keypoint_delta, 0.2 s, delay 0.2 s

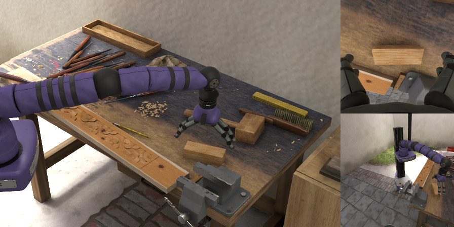R 130 1129 1439, 0 100 0, 95 0 -31, 126, tips 18 -96 132, 18 96 132, -18 97 132, -18 -97 132. Camera 1204, 0 58 82, 100 -1 0

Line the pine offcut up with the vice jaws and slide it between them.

R501501498t500501501i500498501m500498501r500502501
